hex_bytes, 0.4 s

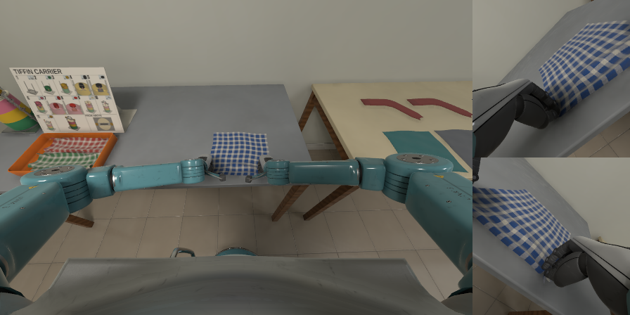R 112 597 336, 0 100 0, 4 0 100, 0, tips 15 47 121, 25 53 124, 5 52 123. L -118 598 341, 0 100 1, 5 1 -100, 0, tips 15 -49 121, 23 -52 124, 4 -52 123. Base. Head 0 55. Camera 611, 0 82 57, 100 0 0

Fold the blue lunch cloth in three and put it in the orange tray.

800800800800800800FFF80080080080A80880A800800800800800800800800800FFC8047F3803800800800800800800800800800800800
